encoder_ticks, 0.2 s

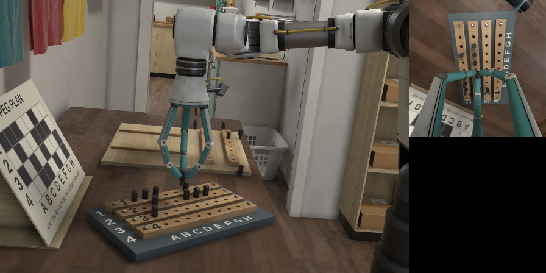R joints 82 18 -83 107 82 -97 -9, 517 59 100, -1 0 -100, -12 99 0, 9, tips 0 -11 199, 8 5 199, -10 5 199. Torso joints 333. Base. Camera 471 1026 453, 1 -96 -27, -100 -3 9
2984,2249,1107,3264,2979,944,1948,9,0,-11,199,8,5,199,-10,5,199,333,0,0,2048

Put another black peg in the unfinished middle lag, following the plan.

2981,2183,1091,3203,2961,962,1954,0,0,-6,198,0,1,196,-3,1,196,333,0,0,2048
